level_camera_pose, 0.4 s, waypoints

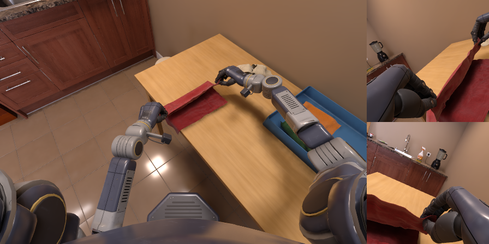R 168 572 547, -48 83 28, -45 -50 74, 0, tips 14 48 121, 22 55 125, 4 54 125, -13 49 121, -27 51 109. L -79 557 356, 29 86 43, -4 46 -89, 0, tips 18 -44 125, 22 -53 126, 5 -43 124, -13 -47 122, -28 -49 110. Base. Head 0 60. Camera 1521, 0 87 50, 100 0 0
R542643387452583528455450574000t500500500i500500500m500500500r500500500l500500500 L480639339529586543496546411000t500500500i500500500m500500500r500500500l500500500 B500500500 E500500

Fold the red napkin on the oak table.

R546651382453584528453449572000t504517491i498485493m500494497r500501500l500501500 L484650334523585547501548412000t501472486i497520491m500504497r500499500
